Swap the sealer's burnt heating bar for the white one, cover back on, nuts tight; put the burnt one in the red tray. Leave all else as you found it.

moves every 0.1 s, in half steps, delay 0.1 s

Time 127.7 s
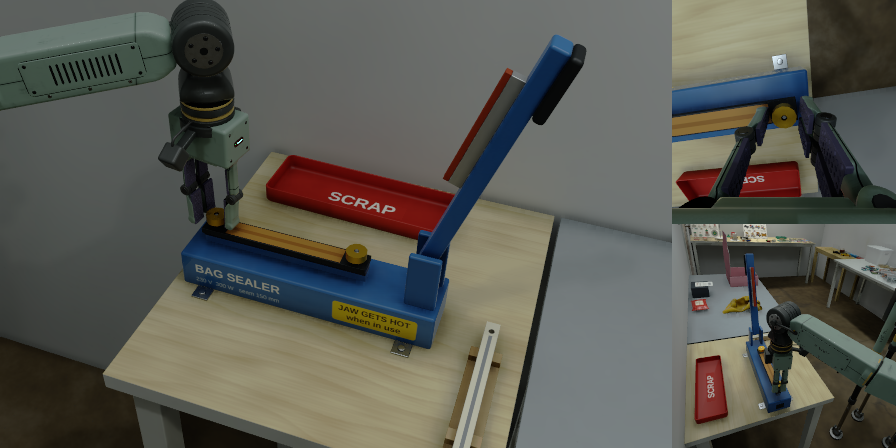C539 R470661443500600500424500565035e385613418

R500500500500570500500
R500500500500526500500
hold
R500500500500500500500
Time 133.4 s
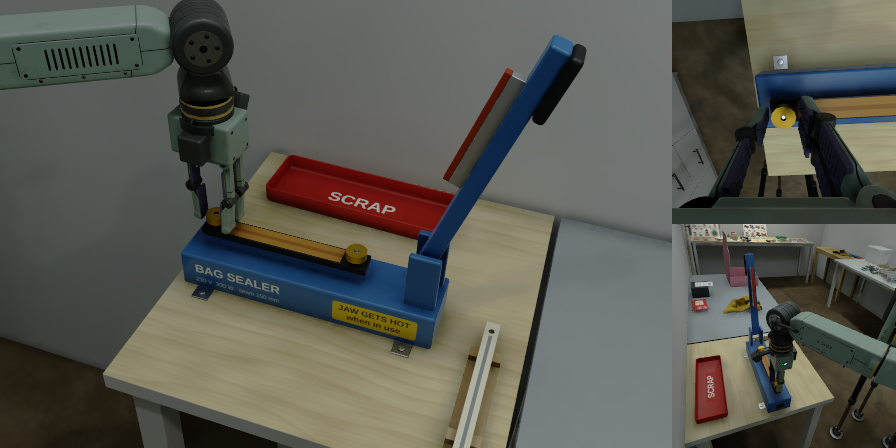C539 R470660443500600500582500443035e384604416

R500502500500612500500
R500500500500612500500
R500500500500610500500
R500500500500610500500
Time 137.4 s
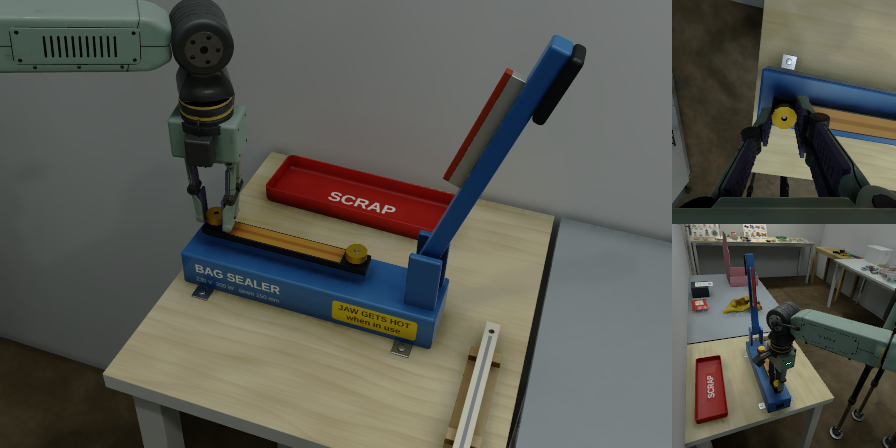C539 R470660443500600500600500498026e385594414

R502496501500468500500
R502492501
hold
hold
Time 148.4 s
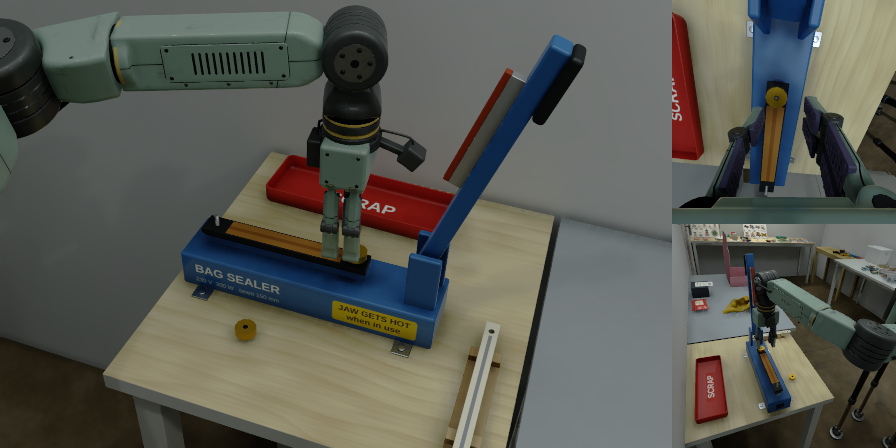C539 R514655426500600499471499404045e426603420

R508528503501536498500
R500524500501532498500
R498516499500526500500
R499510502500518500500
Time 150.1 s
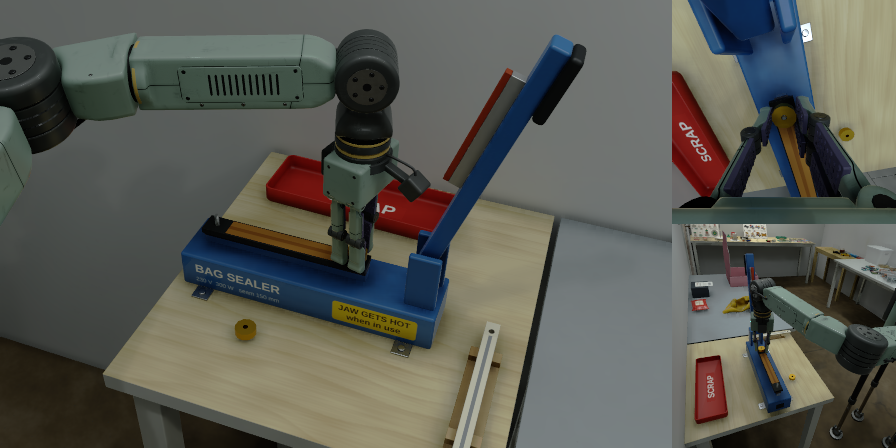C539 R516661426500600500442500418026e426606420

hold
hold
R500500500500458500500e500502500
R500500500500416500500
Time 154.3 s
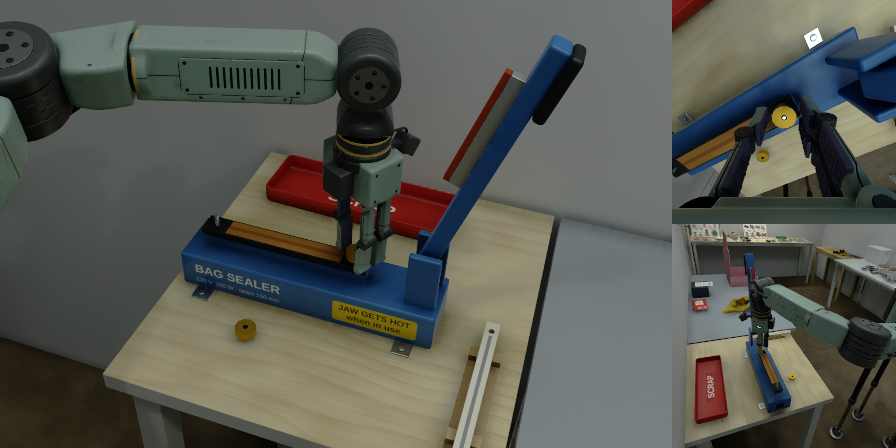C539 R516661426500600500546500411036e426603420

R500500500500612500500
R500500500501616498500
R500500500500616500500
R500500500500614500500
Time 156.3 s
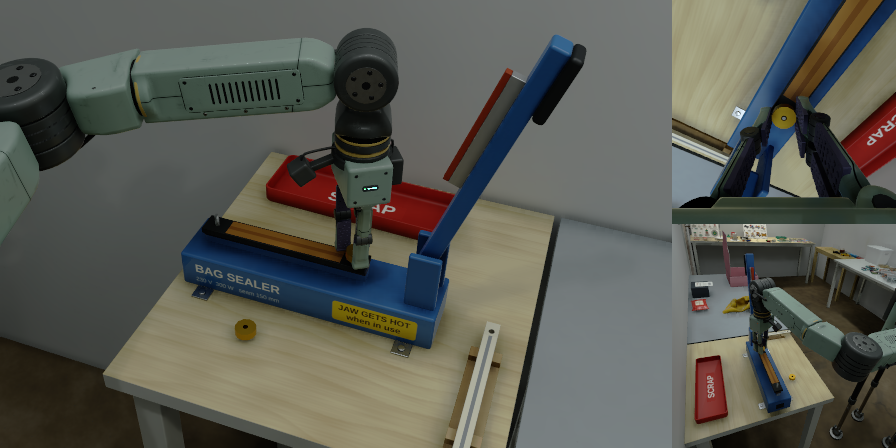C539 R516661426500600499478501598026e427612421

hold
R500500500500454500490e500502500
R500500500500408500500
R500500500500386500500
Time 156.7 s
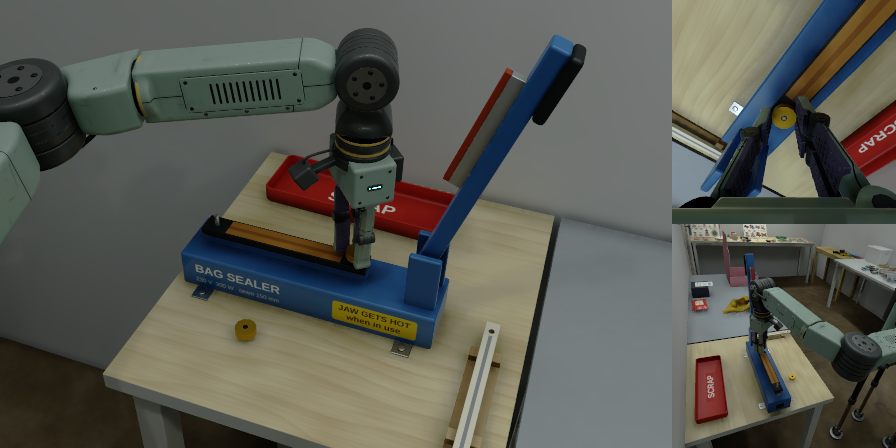C539 R516661426500600500448500586026e427612421

R499500502500388500500
R499500502500386500500
R499500502500386500500
R499500502500388500500
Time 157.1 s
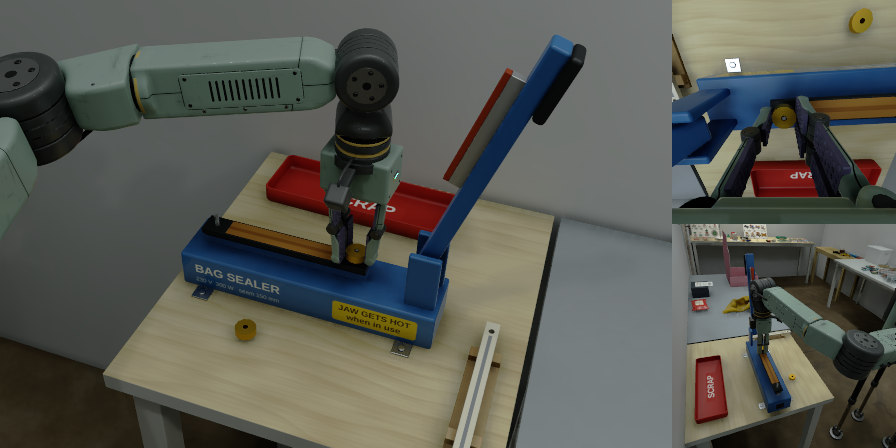C539 R516661426500600500402500522026e426610421

R499500502500384500500e500496500
R499500502500384500500
R499500502500386500500
R499500502500388500500
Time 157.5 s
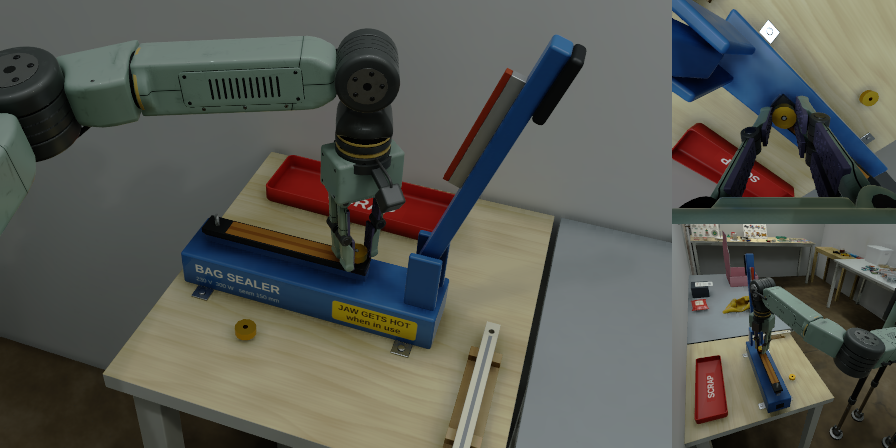C539 R516661426500600500418500443026e426608421

R499500502500386500500
R499500502500384500500
R499500502500386500500
R499500502500388500500
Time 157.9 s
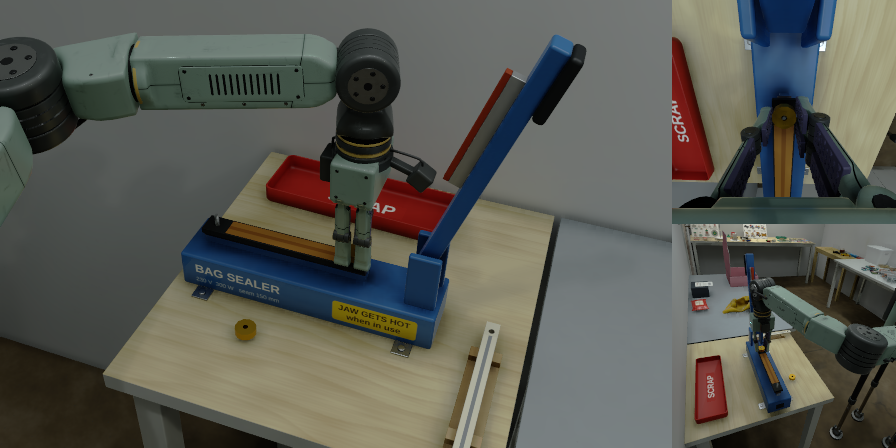C539 R516661426500600500487500401026e426605420

R497500500500388500500
R497500500500384500500
R500500500500386500500
R500500500500388500500
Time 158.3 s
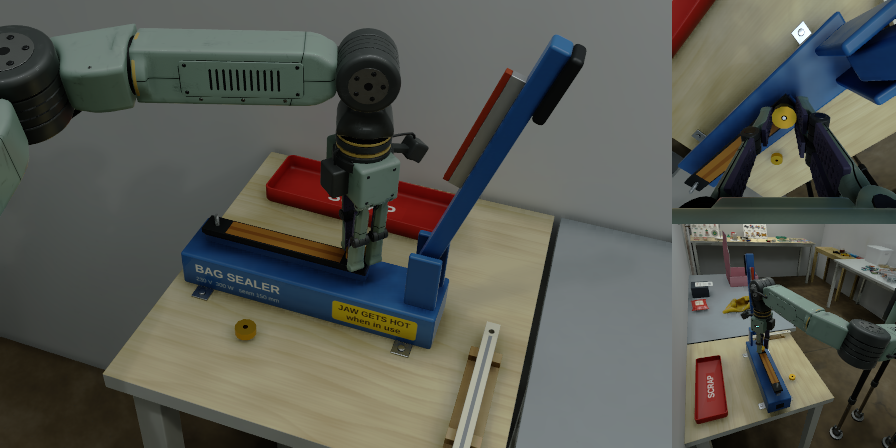C539 R516661426500600500563500423026e426602419

R500498500500386500500
R500498500500388500500
R500498500500388500500
R500498500500386500500
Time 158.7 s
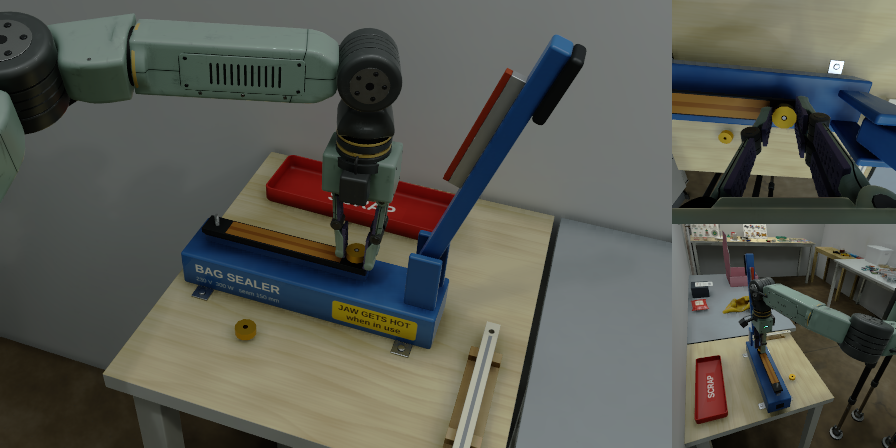C539 R516661426499600500600501493026e426598418

R500498500500384500500
R500498500500384500500
R500498500500386500500
R500498500500388500500
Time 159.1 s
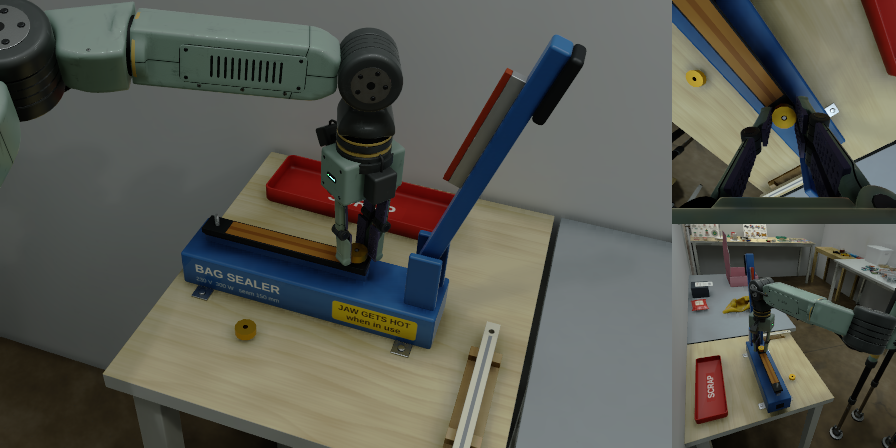C539 R516661426499600500572501569026e427593417

R500498500500394500500e500484493
R500498500500432500500
R500498500500472500510
R500498500500494500500
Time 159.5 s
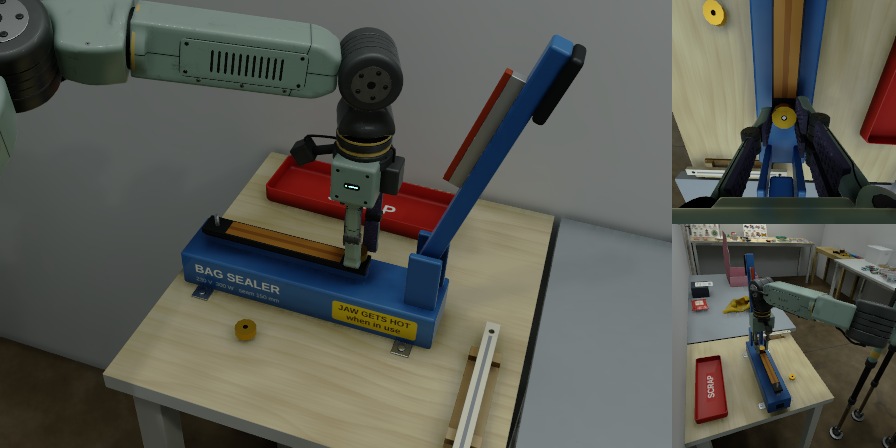C539 R516661426499600500529501596026e427591416

R500500500500498500500
hold
hold
hold
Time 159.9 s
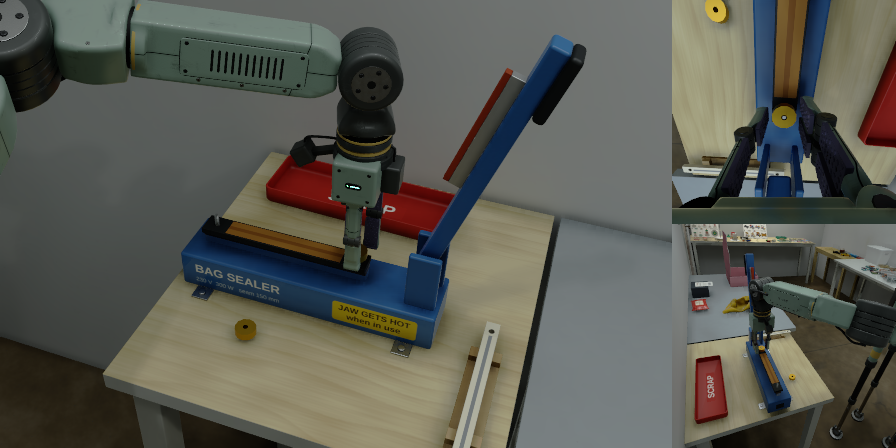C539 R516661426500600500528500596036e427590416

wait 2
R499500502500546500500
R500500500500592500500
R500500500500610500500
R500500500500614500500
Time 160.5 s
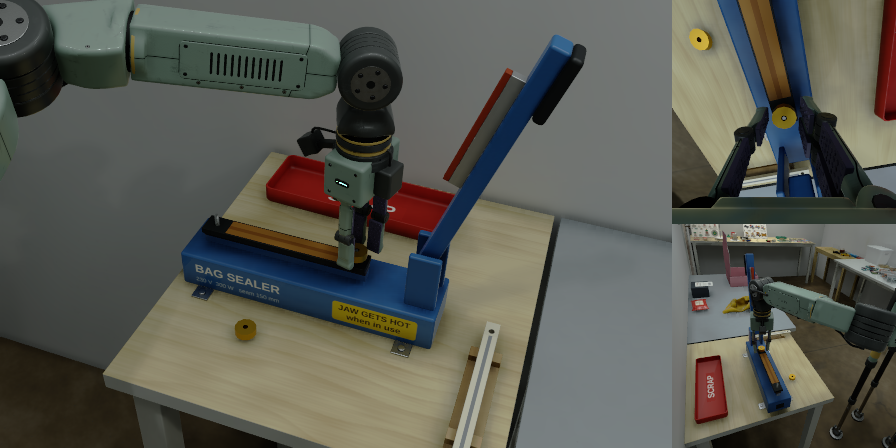C539 R516661426499600500572501569036e427594417

R500500500500612500500
R500500500500614500500
R500500500500616500500
R500502500500616500500
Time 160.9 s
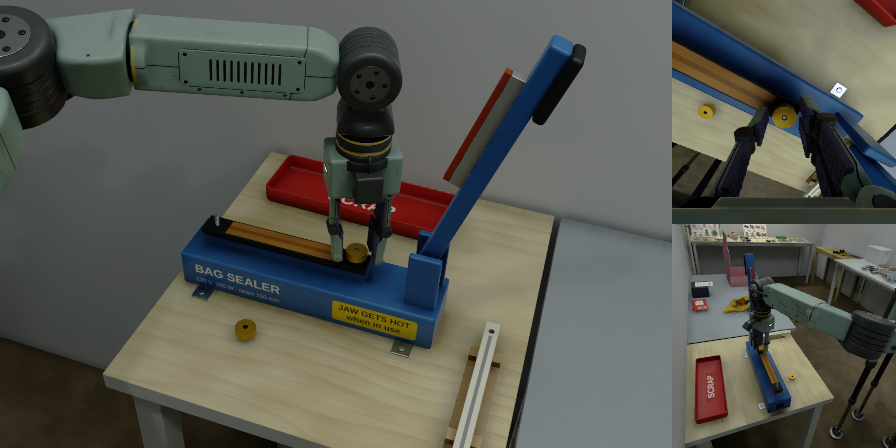C539 R516661426500600500600501494036e426598418

R500500500500614500500
R500500500500612500500
R500500500500612500500
R500502500500614500500
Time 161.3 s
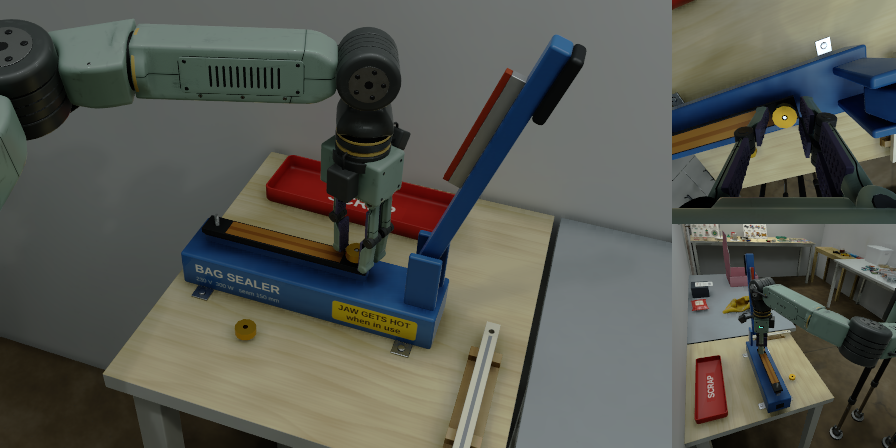C539 R516661426500600500563500423036e426602419

R500502500500612500500
R500500500500614500500
R500500500500612500500
R501500498500614500500
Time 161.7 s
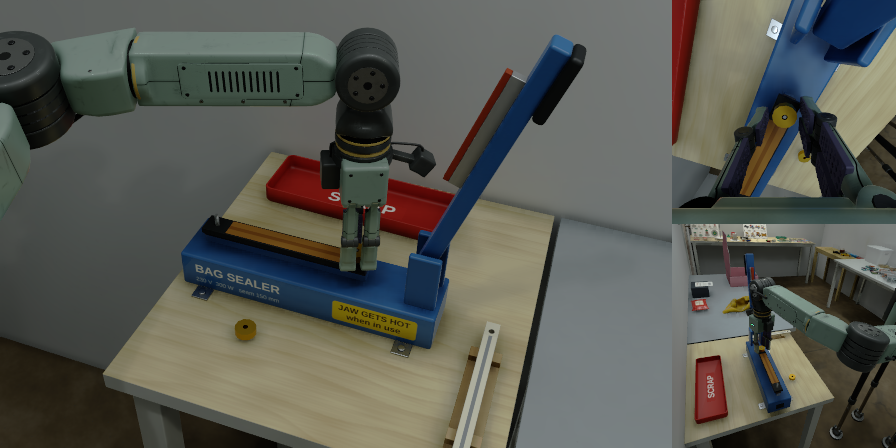C539 R516661426500600500487500401036e426605420

R501500498500614500500
R500500500500616500500
R500500500500612500500
R500500500500614500500
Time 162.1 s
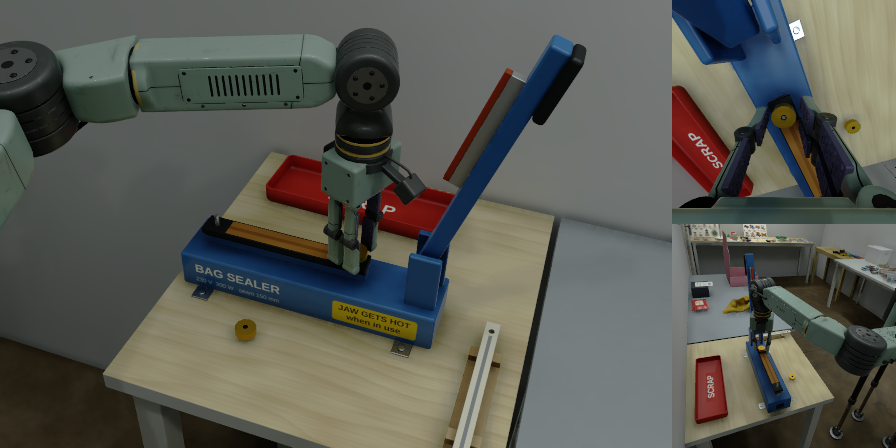C539 R516661426500600500419500442036e426608421

R500500500500616500500
R500502500500614500500
R500502500500616500500
R500500500500614500500
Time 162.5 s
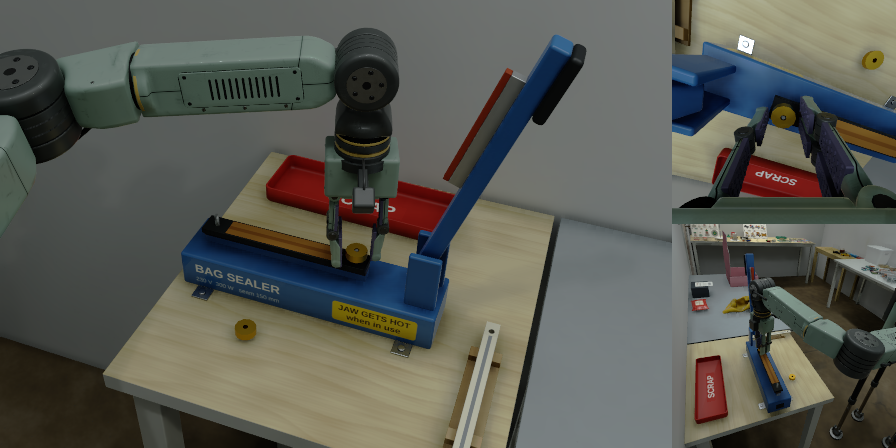C539 R516661426500600500402500520036e426610421

R500498500500616500500
R500500500500614500500
R500502500500612500500
R500502500500608500483
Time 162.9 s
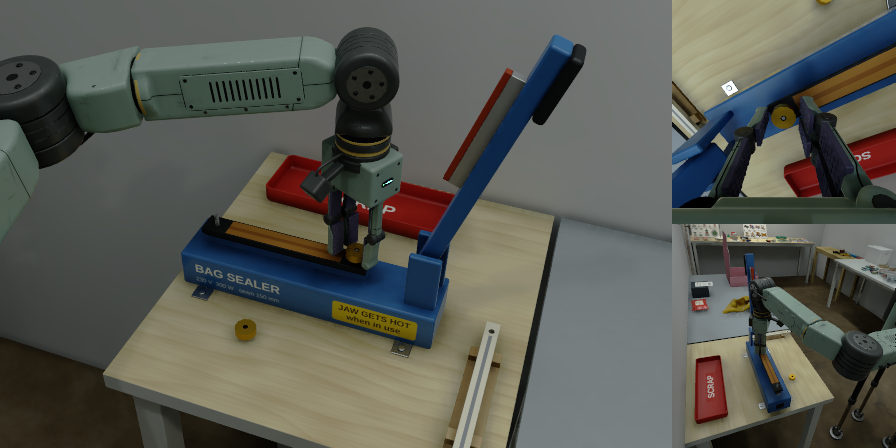C539 R516661426500600499449501586036e427612421

R500500500500568500500
R500498500500528500500
hold
hold
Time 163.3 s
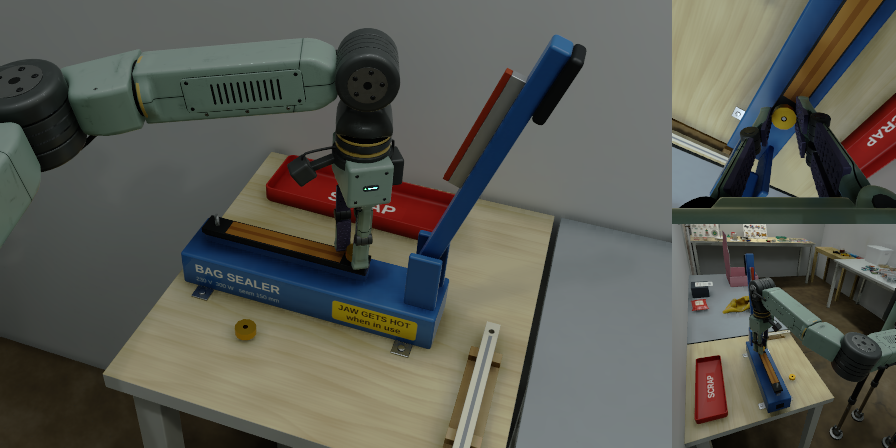C539 R516661426500600499479501598027e427613421

hold
hold
R500500500500500500490
R500500500500492500500
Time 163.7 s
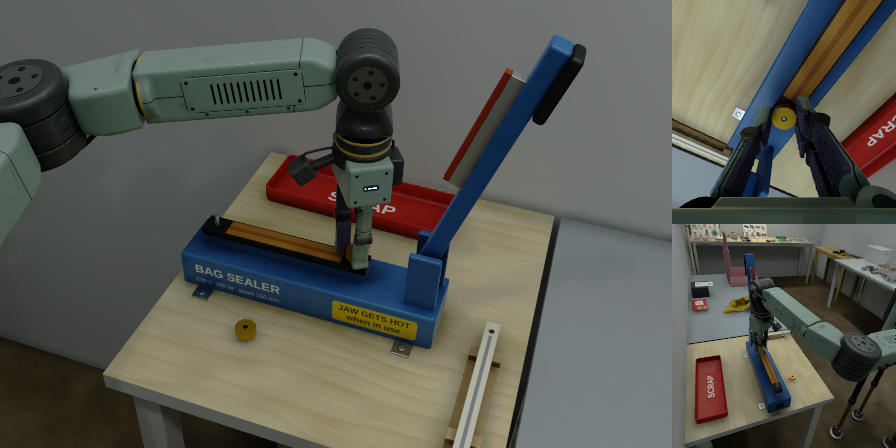C539 R516661426500600499478501598026e427613421

R500500500500454500500e497504500
R500500500500412500500
R500498500500390500500
R500498500500384500500
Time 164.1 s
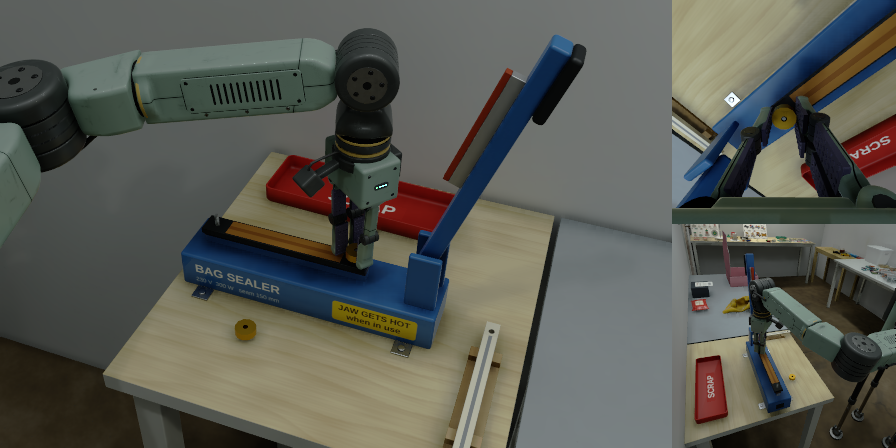C539 R516661426500600499432501574026e427612421

R499498502500386500500
R499498502500386500500
R499498502500386500500
R499498502500388500500
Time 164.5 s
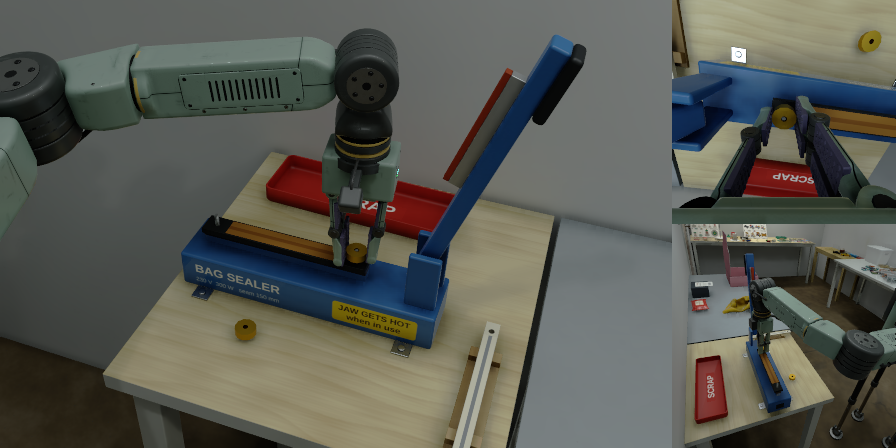C539 R516661426501600500400501501026e426610421

R499498502500386500500
R499498502500386500500e498492499
R499498502500384500500
R499498502500384500500
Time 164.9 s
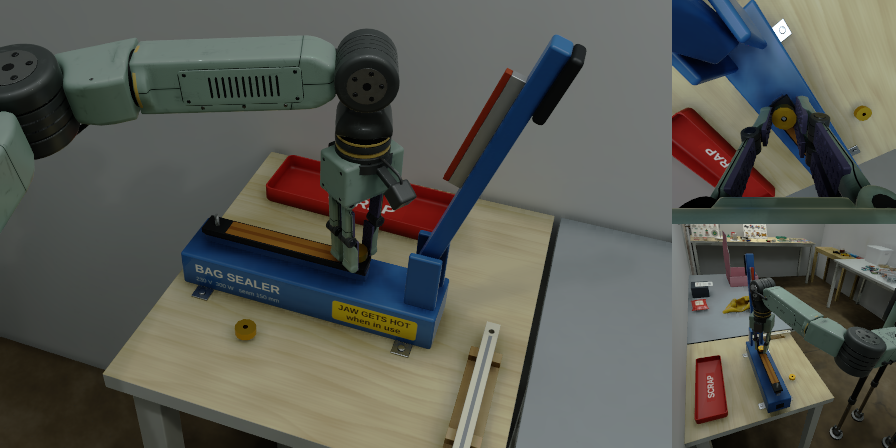C539 R516661426501600500432501427026e426608421

R499498502500386500500
R499498502500384500500
R497498500500386500500
R497498500500386500500
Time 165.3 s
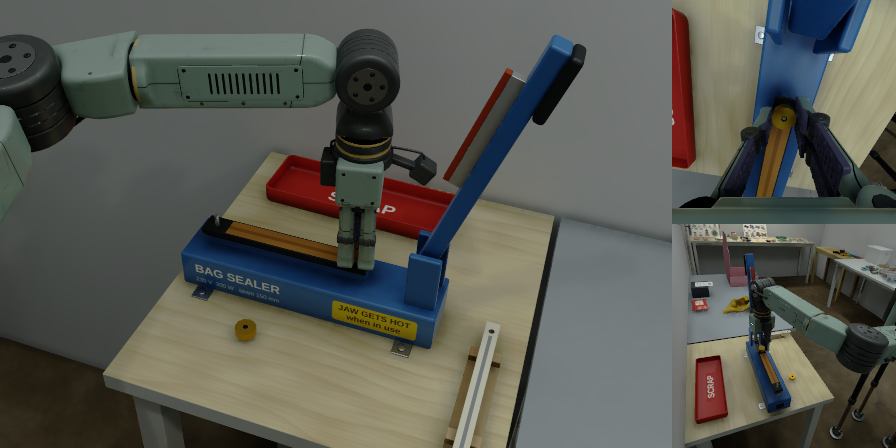C539 R516661426500600501507501400026e426605420

R497498500499386502500
R497498500499384502500
R498498499500386500500
R498498499500386500500e500488497
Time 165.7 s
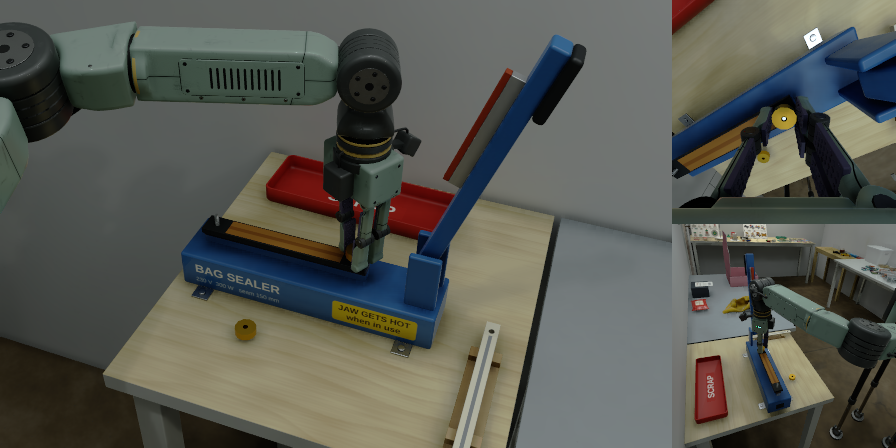C539 R516661426500600501578500438026e426601419

R498498499500388500500
R498498499500386500500
R498498499498386499500
R498498499498386499500
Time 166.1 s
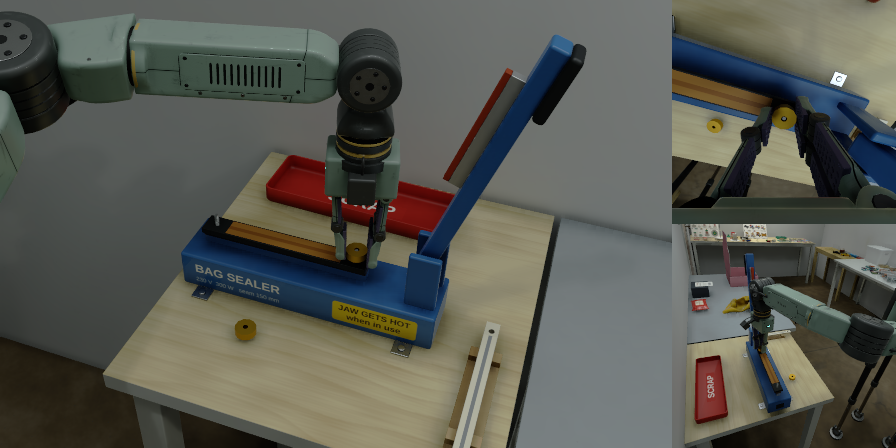C539 R516661426500600500599500516026e426598418

R500498500500388500500
R500498500500386500500
R500498500500388500500
R500498500500394500500
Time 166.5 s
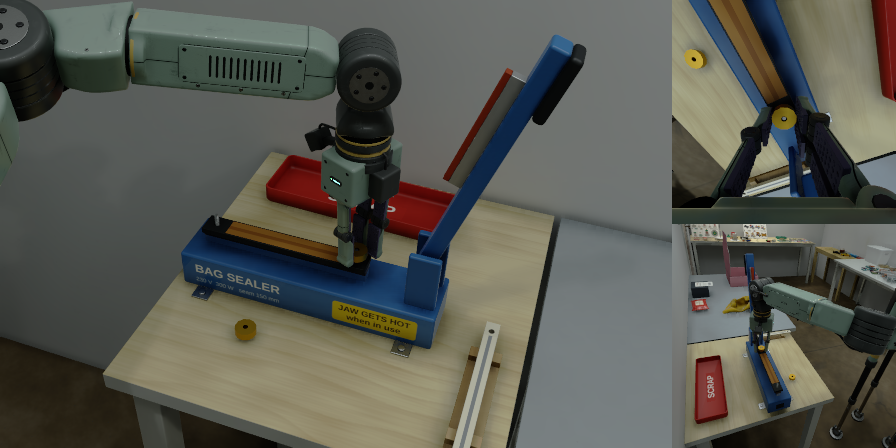C539 R516661426500600500557500582026e426593417

R500498500500430500500
R500498500500470500510
R500498500500494500509
hold
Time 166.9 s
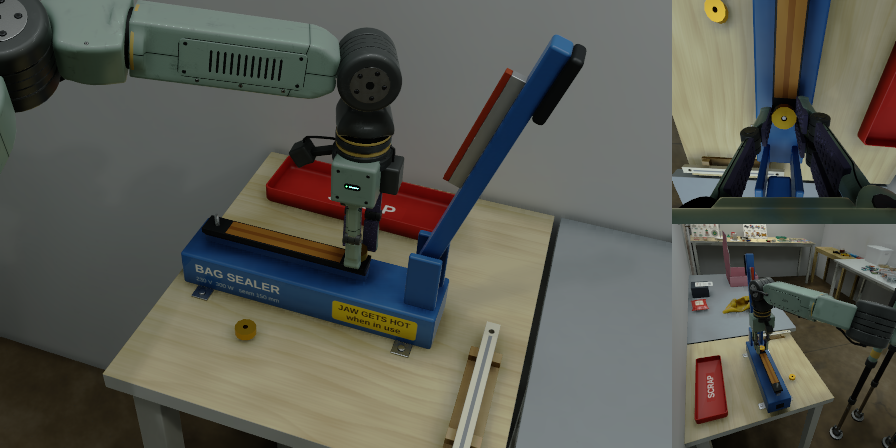C539 R516661426500600500528500596032e427591416

R500500500500500500500
hold
hold
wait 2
R500500500500546500500
